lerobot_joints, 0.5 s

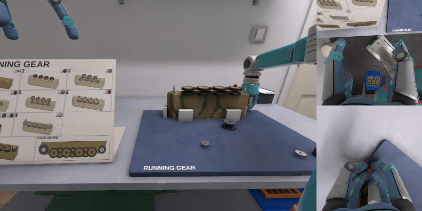R joints 20 79 -27 38 -89 77 10, 297 -792 829, 0 0 -100, -61 79 0, 17, tips 0 -15 123, 16 0 123, 0 15 123, -15 0 123. L joints 110 19 -70 75 -73 97 -10, 415 -52 1112, 0 0 -100, 0 -100 0, 126, tips 0 73 123, 73 0 123, 0 -73 123, -73 0 123. Torso joints 445. Base. Head -43 21. Camera 145 -63 1077, 68 -64 -36, -68 -73 0
{"right_j1.pos": 19.9, "right_j2.pos": 79.0, "right_j3.pos": -26.5, "right_j4.pos": 37.8, "right_j5.pos": -89.3, "right_j6.pos": 77.2, "right_j7.pos": 9.9, "right_grip.pos": 13, "right_thumb_x.pos": 0.0, "right_thumb_y.pos": -15.2, "right_thumb_z.pos": 123.0, "right_index_x.pos": 15.6, "right_index_y.pos": 0.0, "right_index_z.pos": 123.4, "right_middle_x.pos": 0.0, "right_middle_y.pos": 15.2, "right_middle_z.pos": 123.3, "right_ring_x.pos": -15.4, "right_ring_y.pos": 0.0, "right_ring_z.pos": 123.2, "left_j1.pos": 109.6, "left_j2.pos": 19.1, "left_j3.pos": -70.5, "left_j4.pos": 74.7, "left_j5.pos": -73.1, "left_j6.pos": 96.6, "left_j7.pos": -9.9, "left_grip.pos": 100, "left_thumb_x.pos": 0.0, "left_thumb_y.pos": 72.7, "left_thumb_z.pos": 123.1, "left_index_x.pos": 72.8, "left_index_y.pos": 0.0, "left_index_z.pos": 123.1, "left_middle_x.pos": 0.0, "left_middle_y.pos": -72.8, "left_middle_z.pos": 123.1, "left_ring_x.pos": -72.8, "left_ring_y.pos": 0.0, "left_ring_z.pos": 123.1, "t1.pos": 444.8, "forward.pos": 0.0, "left.pos": 0.0, "turn_left.pos": 0.0, "pan.pos": -42.9, "tilt.pos": 21.0}

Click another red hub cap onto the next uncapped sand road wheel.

{"right_j1.pos": 19.9, "right_j2.pos": 79.0, "right_j3.pos": -26.5, "right_j4.pos": 37.8, "right_j5.pos": -89.3, "right_j6.pos": 77.2, "right_j7.pos": 9.9, "right_grip.pos": 0, "right_thumb_x.pos": 0.0, "right_thumb_y.pos": -8.9, "right_thumb_z.pos": 123.0, "right_index_x.pos": 5.5, "right_index_y.pos": 0.0, "right_index_z.pos": 122.5, "right_middle_x.pos": 0.0, "right_middle_y.pos": 7.8, "right_middle_z.pos": 122.5, "right_ring_x.pos": -6.6, "right_ring_y.pos": 0.0, "right_ring_z.pos": 122.1, "left_j1.pos": 109.7, "left_j2.pos": 19.0, "left_j3.pos": -70.5, "left_j4.pos": 74.6, "left_j5.pos": -73.1, "left_j6.pos": 96.6, "left_j7.pos": -9.9, "left_grip.pos": 100, "left_thumb_x.pos": 0.0, "left_thumb_y.pos": 72.7, "left_thumb_z.pos": 123.1, "left_index_x.pos": 72.8, "left_index_y.pos": 0.0, "left_index_z.pos": 123.1, "left_middle_x.pos": 0.0, "left_middle_y.pos": -72.8, "left_middle_z.pos": 123.1, "left_ring_x.pos": -72.8, "left_ring_y.pos": 0.0, "left_ring_z.pos": 123.1, "t1.pos": 444.8, "forward.pos": -0.1, "left.pos": -0.1, "turn_left.pos": 0.0, "pan.pos": -42.9, "tilt.pos": 21.0}
